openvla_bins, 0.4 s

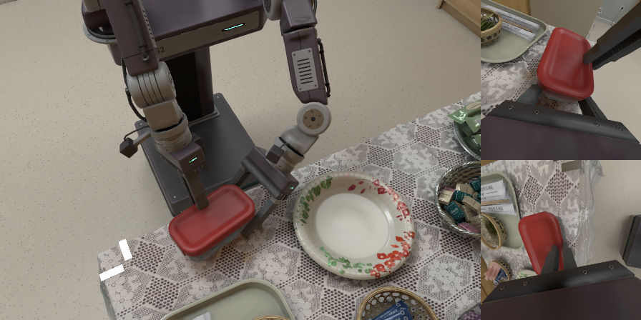R -83 81 828, 24 78 58, -57 -37 74, 12. L -11 117 870, -60 76 25, -62 -64 46, 77. Camera 796, 0 -58 -81

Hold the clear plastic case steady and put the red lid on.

129 131 127 149 114 137 19 128 128 128 128 128 128 167
